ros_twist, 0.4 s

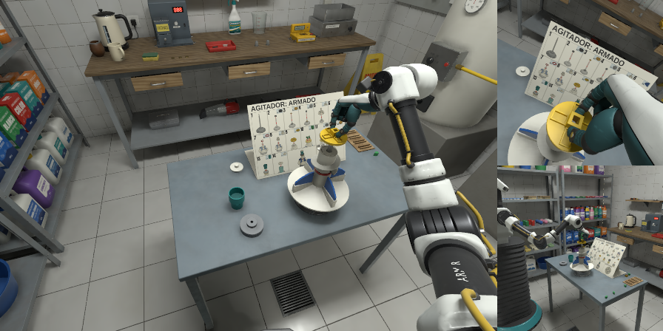R 555 -456 322, 1 26 -97, 100 -2 1, 8, tips 15 30 124, 16 61 125, 7 45 63, -10 43 56, -22 41 51. Base. Head -18 42. Camera 89 -31 733, 68 -23 -70, -31 -95 1

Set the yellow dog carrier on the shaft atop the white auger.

twist: {linear: {x: 0.001, y: -0.002, z: -0.077}, angular: {x: 0.00, y: 0.00, z: 0.00}}
gripper: {position: 0.000}
thumb: {thumb_x: 0.000, thumb_y: 0.000, thumb_z: 0.000}
index: {index_x: 0.000, index_y: 0.000, index_z: 0.000}
middle: {middle_x: 0.000, middle_y: 0.000, middle_z: 0.000}
ring: {ring_x: 0.000, ring_y: 0.000, ring_z: 0.000}
little: {little_x: 0.000, little_y: 0.000, little_z: 0.000}
cmd_vel: {linear: {x: 0.000, y: 0.000}, angular: {z: 0.000}}
head: {pan: 0.00, tilt: 0.00}
